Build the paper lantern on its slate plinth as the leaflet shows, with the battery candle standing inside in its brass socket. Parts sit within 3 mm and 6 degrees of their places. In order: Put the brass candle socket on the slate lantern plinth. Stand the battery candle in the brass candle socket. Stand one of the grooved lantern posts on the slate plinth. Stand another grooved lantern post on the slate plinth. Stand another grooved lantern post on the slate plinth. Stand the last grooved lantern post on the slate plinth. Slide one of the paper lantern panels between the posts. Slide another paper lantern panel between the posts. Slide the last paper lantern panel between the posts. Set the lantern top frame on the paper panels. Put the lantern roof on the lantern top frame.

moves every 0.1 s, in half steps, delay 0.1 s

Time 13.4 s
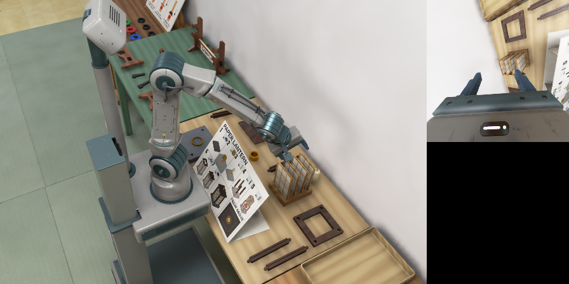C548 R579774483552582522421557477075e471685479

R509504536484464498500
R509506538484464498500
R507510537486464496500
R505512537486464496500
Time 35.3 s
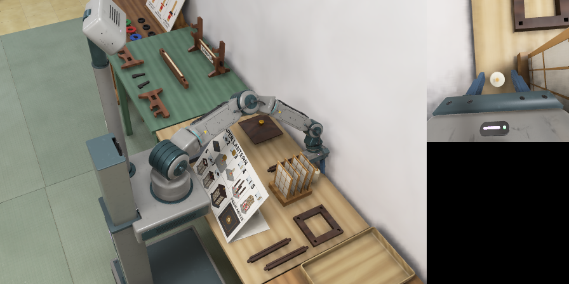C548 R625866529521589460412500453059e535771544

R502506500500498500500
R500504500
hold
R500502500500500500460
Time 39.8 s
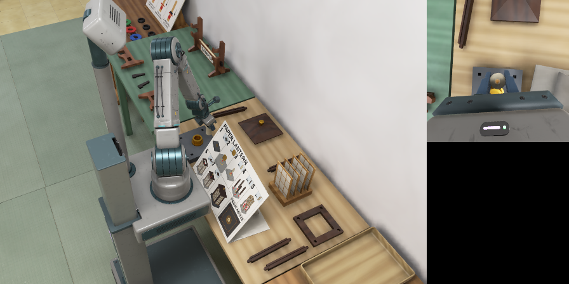C548 R502850587530591527563502422029e459715548

R447500474501482492500
R472502486501490496500
hold
hold
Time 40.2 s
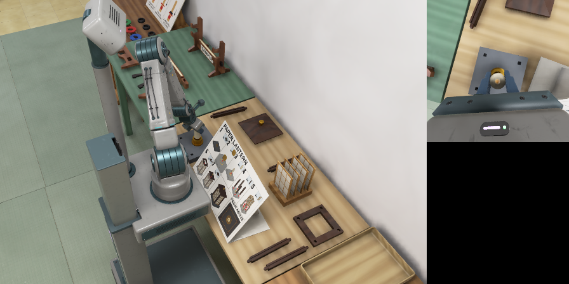C548 R490849582531589533574500432029e448714545

hold
R500502502
R501506504
R501510504
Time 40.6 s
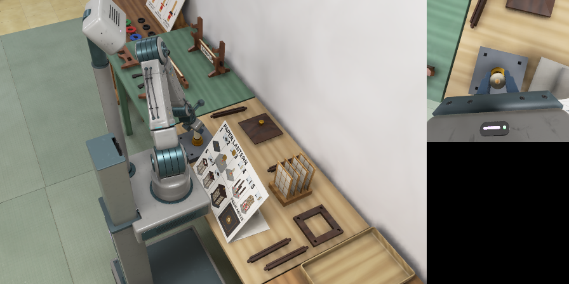C548 R490849582530589533574500433029e449714545

R501512506
R501510506
R501512504
R500512500
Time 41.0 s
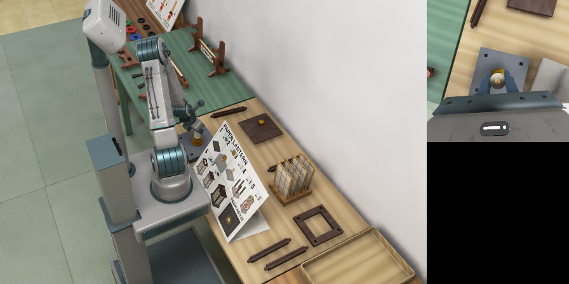C548 R490851584530589533574500432029e449716547

R500514500
R500512500
R500514500
R500514500
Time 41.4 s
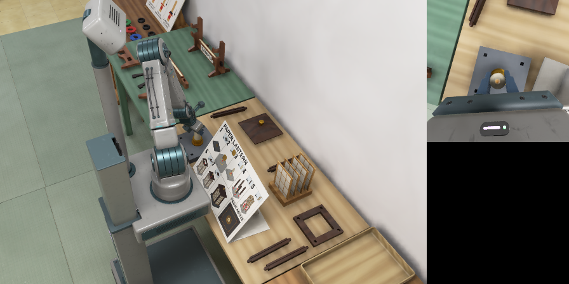C548 R490853584530589533574500432029e449718549

R500514500
R500512500
R500512500
R500512500
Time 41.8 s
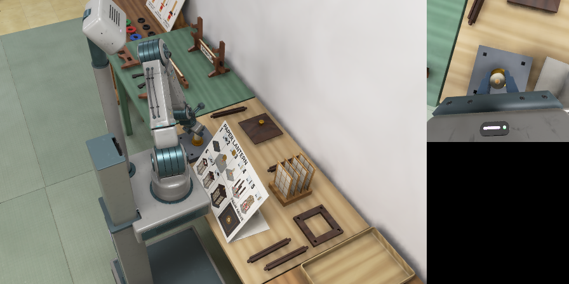C548 R490856584530589533574500432029e449720551

R500514500
R500514500
R500514500
R500512500
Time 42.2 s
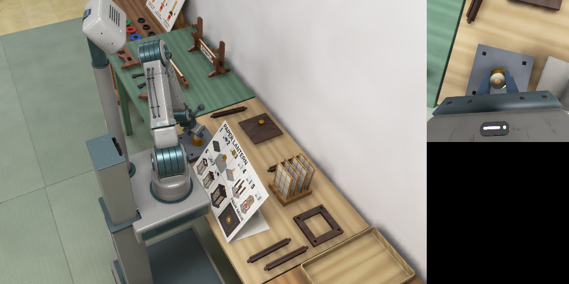C548 R490858584530589533574500432029e449722553

hold
R500502500
hold
hold
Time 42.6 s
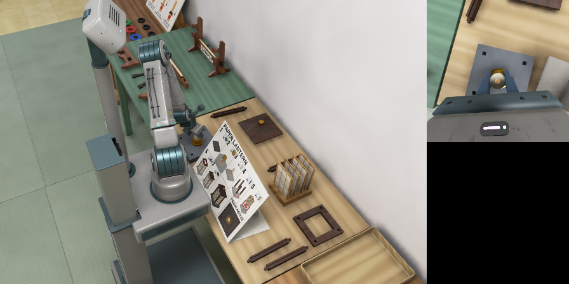C548 R490858584530589533574500432029e449722553

hold
hold
hold
R502502498500500500521
hold
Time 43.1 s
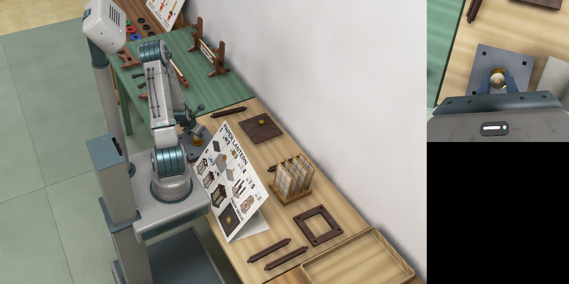C548 R490858584530589533574500432029e449722553

hold
hold
R498494500
R495472495
